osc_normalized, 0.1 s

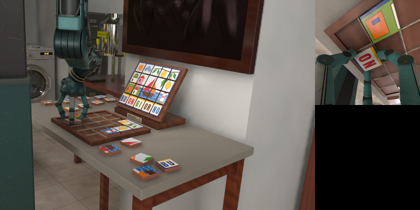R 138 223 833, -5 -7 -100, 65 -76 2, 54, tips 0 -37 152, 28 16 152, -32 19 153. Base. Camera -206 -912 1195, 52 82 -24, 85 -52 6

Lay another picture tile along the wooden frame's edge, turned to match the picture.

[-0.003, -0.007, -0.011, 0.044, -0.024, -0.005, 0.28, 0.000, -0.026, 0.006, 0.019, 0.006, 0.006, -0.025, 0.013, 0.006, 0.000, 0.000, 0.000]
